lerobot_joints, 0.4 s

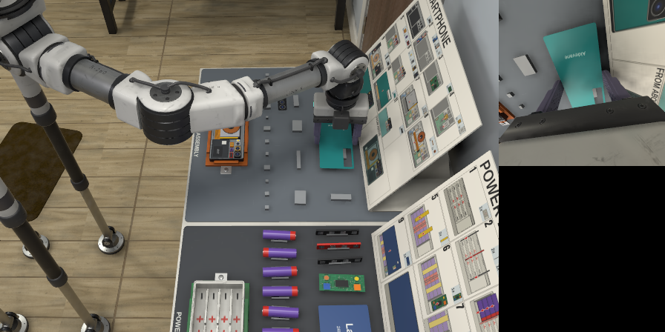R joints 39 90 -97 70 92 -84 -55, 866 -44 19, 0 0 -100, 100 -7 0, 73. Torso joints 602. Base. Camera 705 -830 936, -3 61 -79, 100 0 -4
{"j1.pos": 38.9, "j2.pos": 90.5, "j3.pos": -96.6, "j4.pos": 70.4, "j5.pos": 92.5, "j6.pos": -84.2, "j7.pos": -54.9, "grip.pos": 67, "t1.pos": 602.0, "forward.pos": 0.0, "left.pos": 0.0, "turn_left.pos": 0.0}

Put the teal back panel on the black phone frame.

{"j1.pos": 42.7, "j2.pos": 93.1, "j3.pos": -96.7, "j4.pos": 78.4, "j5.pos": 94.3, "j6.pos": -84.3, "j7.pos": -50.9, "grip.pos": 63, "t1.pos": 602.0, "forward.pos": 0.0, "left.pos": 0.0, "turn_left.pos": 0.0}
